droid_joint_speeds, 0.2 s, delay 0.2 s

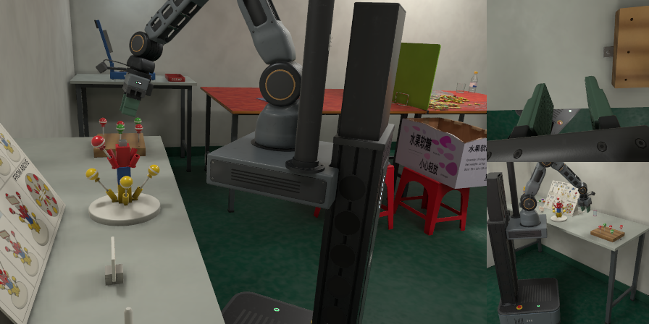R joints -8 20 115 21 34 126, 497 98 171, 19 23 -95, 72 -69 -2, 41. Torso joints 515. Base. Camera -281 1031 394, 38 -88 -30, -91 -41 5

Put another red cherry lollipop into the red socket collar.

[0.53, 0.35, -0.36, 0.49, -0.06, -0.53, 0.56, 0.000, 0.000, 0.000, 0.00]
